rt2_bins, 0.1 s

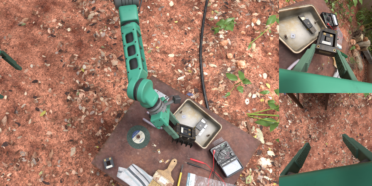R 214 -240 295, 24 14 -96, 82 -55 12, 104. L 520 287 113, 64 43 -64, 77 -41 49, 58. Base. Camera 598 112 943, -31 9 -95, 29 96 0

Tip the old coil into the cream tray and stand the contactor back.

0 128 128 128 128 128 128 0 125 136 131 106 118 133 138 128 128 128
